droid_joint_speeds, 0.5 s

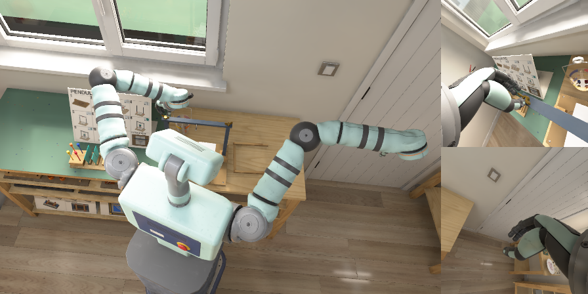R joints 121 29 102 76 -52 -106 -39, 448 -549 615, 1 0 -100, 99 -12 1, 22, tips 12 22 104, 20 56 105, 5 57 105. L joints 107 67 -113 117 -134 111 -68, 418 303 365, 0 -1 -100, -17 -99 1, 17, tips 12 -25 104, 20 -54 105, 5 -54 105. Torso joints 411. Base. Camera -322 -206 1486, 52 16 -84, 40 -91 7

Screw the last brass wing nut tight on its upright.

[0.00, 0.00, 0.00, 0.00, 0.00, 0.00, 0.00, 0.72, 0.000, 0.000, 0.000, 0.000, 0.000, 0.000, 0.000, 0.000, 0.000, -0.27, -0.22, 0.23, -0.87, 0.66, 0.65, 0.91, 0.79, 0.000, 0.000, 0.000, 0.000, 0.000, 0.000, 0.000, 0.000, 0.000, 0.000, 0.000, 0.000, 0.000]
